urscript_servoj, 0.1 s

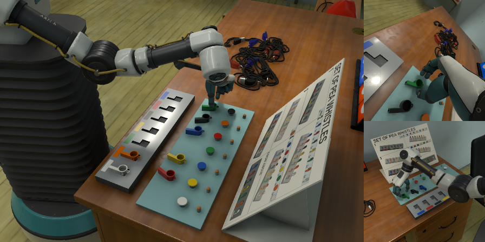R joints 52 0 62 36 -98 -68, 616 -124 48, 0 0 -100, 22 97 0, 33, tips 15 23 124, 24 71 125, 6 71 125, -10 40 66, -21 39 59. Torso joints 282. Camera 570 -971 701, -5 75 -66, 100 7 0
servoj([0.9139, -0.0067, 1.0831, 0.6277, -1.7072, -1.1889])
rq_move(166)
set_thumb([0.015, 0.023, 0.124])
set_index([0.024, 0.071, 0.125])
set_middle([0.006, 0.071, 0.125])
set_ring([-0.010, 0.040, 0.066])
set_little([-0.021, 0.039, 0.059])
set_torso([0.282])

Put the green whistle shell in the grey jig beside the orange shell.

servoj([0.9104, -0.0072, 1.0809, 0.6273, -1.7003, -1.1929])
set_index([0.024, 0.072, 0.125])
